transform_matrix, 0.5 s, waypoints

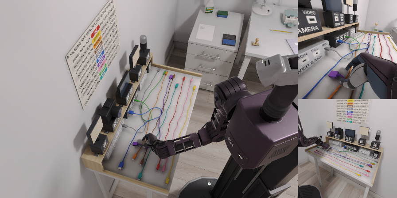R 340 -364 808, 55 -31 -77, -53 -85 -4, 16, tips 13 20 104, 13 60 105, 6 37 62, -8 33 56, -18 33 51. Base. Camera 555 289 2048, -22 -58 -78, -93 36 0
matrix: 0.643 -0.530 0.554 0.340 -0.428 -0.848 -0.313 -0.364 0.635 -0.036 -0.772 0.808; gripper: 0.016; thumb: 0.013 0.020 0.104; index: 0.013 0.060 0.105; middle: 0.006 0.037 0.062; ring: -0.008 0.033 0.056; little: -0.018 0.033 0.051
base: 0.000 0.000 0.000

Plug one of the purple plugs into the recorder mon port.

matrix: 0.653 -0.550 0.521 0.348 -0.458 -0.835 -0.307 -0.367 0.604 -0.038 -0.796 0.808; gripper: 0.009; thumb: 0.013 0.024 0.104; index: 0.013 0.053 0.105; middle: 0.006 0.037 0.063; ring: -0.009 0.033 0.056
